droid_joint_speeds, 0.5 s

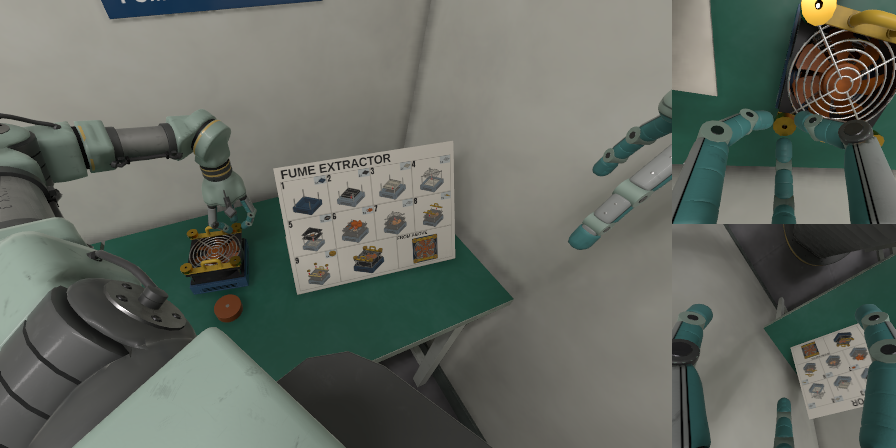R joints 117 20 -85 92 -110 129 120, 448 -56 433, 0 0 -100, 0 100 0, 142, tips 0 -82 147, 71 41 147, -71 41 147. L joints 26 89 -41 100 -120 89 167, 343 563 109, 0 0 -100, -100 -4 0, 26, tips 0 21 147, 18 -11 147, -18 -10 146. Torso joints 390. Base. Head 38 46. Camera 89 52 645, 54 43 -72, 62 -79 0

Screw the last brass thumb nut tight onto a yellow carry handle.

[0.00, 0.00, 0.00, 0.00, 0.00, 0.00, 0.00, 0.00, 0.000, 0.000, 0.000, 0.000, 0.000, 0.000, 0.000, 0.000, 0.000, 0.00, -0.01, -0.01, 0.00, -0.01, -0.02, -0.96, 0.89, 0.000, -0.010, 0.000, -0.010, 0.006, 0.000, 0.008, 0.004, 0.000, 0.000, 0.000, 0.000, 0.000, 0.00, 0.00]
